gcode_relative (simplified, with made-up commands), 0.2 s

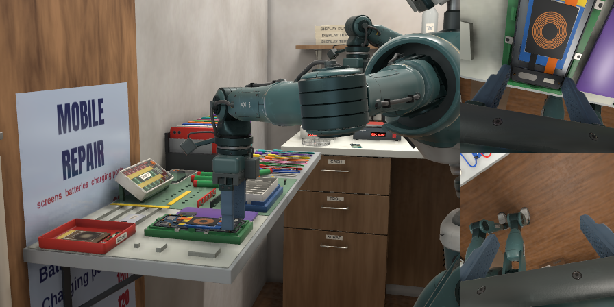R 346 -348 1101, 1 0 -100, 0 -100 0, 110. L 327 374 937, 0 1 -100, 26 -97 -1, 70. Base. Camera -188 1239 1230, 51 -84 -17, -86 -52 -1

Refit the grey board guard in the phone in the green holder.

T2 G91 G1 X0.0 Y-0.1 Z1.3 A0.0 B0.0 C0.0 S80.2
